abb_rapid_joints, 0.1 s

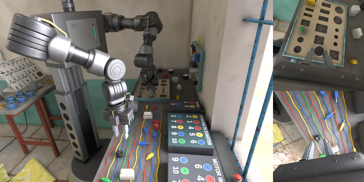R joints 96 32 -125 98 -58 1 -124, 520 -280 106, 0 0 -100, 99 14 0, 32. L joints 92 -3 -138 94 -74 13 111, 426 214 79, -19 53 -83, 94 34 0, 32. Torso joints 813. Base. Camera 872 -696 555, -48 77 -43, 87 49 -8
T_ROB_R: MoveAbsJ [95.8,32.4,-124.8,97.6,-58.1,0.8,-124.2], vmax, fine, tool0;
T_ROB_R: g_MoveTo 32.3;
T_ROB_L: MoveAbsJ [92.0,-2.8,-137.5,93.6,-74.1,13.2,111.4], vmax, fine, tool0;
T_ROB_L: g_MoveTo 32.5;
Set_torso [813.4];
Set_base [0.0,0.0,0.0];

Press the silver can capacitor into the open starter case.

T_ROB_L: g_MoveTo 21.6;
